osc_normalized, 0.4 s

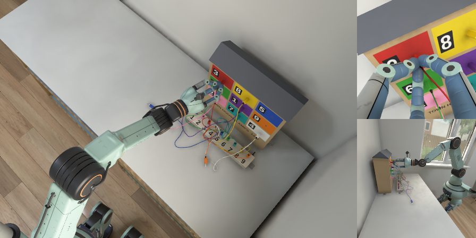R 716 -120 290, 94 -32 -6, -25 -58 -77, 1, tips 0 -3 146, 9 5 148, -9 8 146. Base. Camera 191 -310 1284, 32 21 -92, 58 -81 1

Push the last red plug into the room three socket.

[0.019, -0.001, 0.001, 0.000, 0.000, 0.000, 1.00, 0.000, 0.000, 0.000, -0.007, -0.005, 0.002, 0.000, 0.000, 0.000, 0.000, 0.000, 0.000]
